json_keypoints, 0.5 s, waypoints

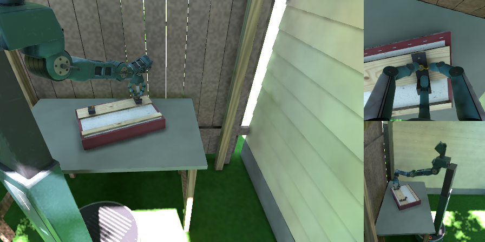R 644 109 127, 4 1 -100, 24 -97 0, 27, tips 0 -22 153, 18 11 152, -19 11 152. Base. Camera -319 -678 819, 73 35 -59, 46 -89 5
{"arm": {"points": [638.9, 108.3, 247.3, 637.9, 131.7, 127.3, 649.2, 86.1, 127.5], "thumb": [0.0, -22.1, 152.8], "index": [18.3, 10.6, 152.2], "middle": [-19.1, 11.0, 152.5]}, "base": [0.0, 0.0, 0.000]}

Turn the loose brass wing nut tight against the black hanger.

{"arm": {"points": [613.4, 114.2, 248.8, 617.9, 126.1, 127.1, 661.9, 111.1, 136.5], "index": [18.1, 10.7, 152.2], "middle": [-18.8, 11.0, 152.4]}}
